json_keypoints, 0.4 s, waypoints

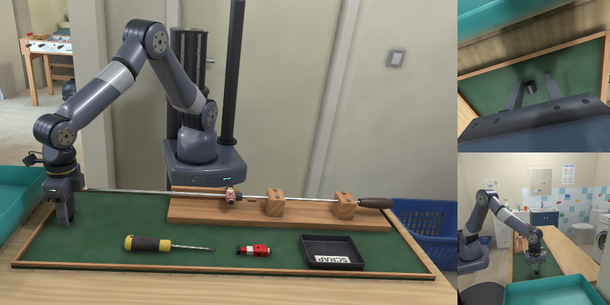R 414 -404 802, -1 1 -100, -97 25 1, 44. Base. Camera 1200 -271 1332, -86 30 -42, 29 95 8
{"arm": {"points": [414.5, -405.2, 921.7, 444.7, -412.3, 801.4, 382.8, -396.3, 801.9]}, "base": [0.0, 0.0, 0.000]}

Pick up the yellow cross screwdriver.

{"arm": {"points": [414.6, -405.1, 927.3, 449.7, -413.6, 807.1, 378.4, -395.1, 807.5]}, "base": [-0.1, -0.1, 0.000]}
